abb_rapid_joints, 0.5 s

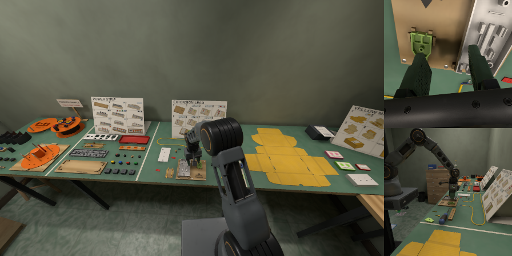R joints -16 41 100 0 46 3, 493 127 61, -12 -3 -99, -23 97 -1, 52. Torso joints 508. Base. Camera 24 162 745, 75 -4 -66, -6 -100 0
MoveAbsJ [-16.4,41.0,99.5,-0.1,46.4,3.4], vmax, fine, tool0;
g_MoveTo 52.3;
Set_torso [508.4];
Set_base [0.0,0.0,0.0];

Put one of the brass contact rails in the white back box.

MoveAbsJ [-33.1,50.3,83.9,-10.5,66.5,-20.2], vmax, fine, tool0;
g_MoveTo 53.6;
